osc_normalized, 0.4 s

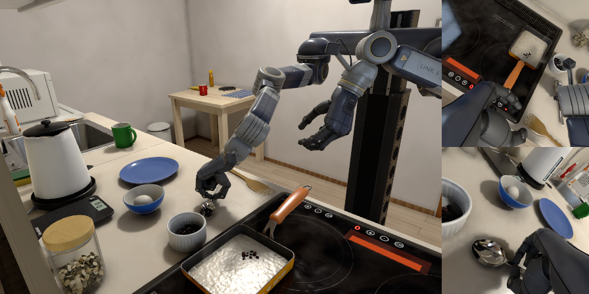R 705 -143 7, 0 0 -100, 45 -89 0, 0, tips 17 36 106, 19 51 107, 6 44 68, -10 41 61, -22 40 55. L 551 41 197, 8 -77 -63, -60 -54 59, 32, tips 15 -23 124, 24 -70 126, 6 -70 125, -10 -40 66, -21 -39 59. Camera 1151 387 447, -63 -68 -38, -72 69 -6

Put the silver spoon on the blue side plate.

[-0.003, 0.001, 0.111, 0.000, 0.000, 0.000, 1.00, 0.000, 0.000, 0.000, 0.000, 0.000, 0.000, 0.000, 0.000, 0.000, 0.000, 0.000, 0.000, 0.000, 0.000, 0.000, 0.000, 0.000, 0.000, 0.000, 0.000, 0.000, 0.33, 0.000, 0.000, 0.000, 0.000, 0.000, 0.000, 0.000, 0.000, 0.000, 0.000, 0.000, 0.000, 0.000, 0.000, 0.000]
